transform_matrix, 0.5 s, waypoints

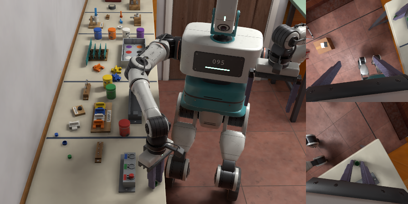R 620 -147 18, 0 0 -100, 90 -45 0, 28. L 397 190 264, 0 0 -100, 0 -100 0, 128. Base. Camera 1429 26 1008, -77 -18 -61, -24 97 2
right matrix: 0.445 0.895 0.003 0.620 0.895 -0.445 -0.002 -0.147 -0.001 0.003 -1.000 0.018; gripper: 0.028
left matrix: 1.000 0.001 0.000 0.397 0.001 -1.000 -0.001 0.190 0.000 0.001 -1.000 0.264; gripper: 0.128
base: 0.000 0.000 0.000

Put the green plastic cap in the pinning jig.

right matrix: 0.446 0.895 0.003 0.620 0.895 -0.446 -0.003 -0.147 -0.001 0.004 -1.000 0.018; gripper: 0.017
